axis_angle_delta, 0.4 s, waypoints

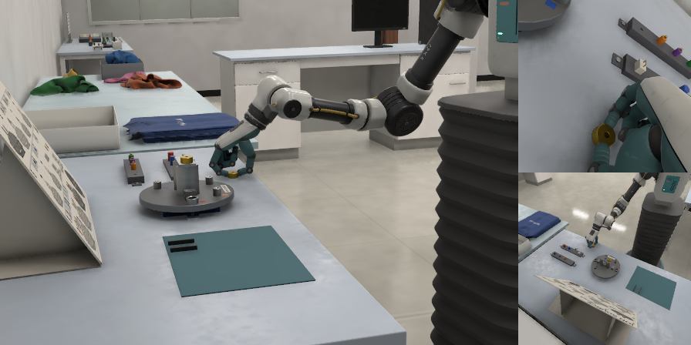R 501 -430 -1, 0 0 -100, 94 -34 0, 9, tips 17 30 106, 18 63 108, 6 44 69, -9 40 61, -21 39 55. Base. Camera 1051 1013 407, -38 -89 -25, -92 40 -2

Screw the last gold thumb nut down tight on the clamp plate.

position: 0.4 0.4 1.0; rotation: 0.04 0.03 1.00 1.5; gripper: 0.0; thumb: 0.0 0.7 -0.3; index: 0.1 -0.8 -0.3; middle: 0.0 0.0 -0.4; ring: 0.0 0.1 -0.4; little: 0.0 0.1 -0.3
base: 0.0 0.0 0.0
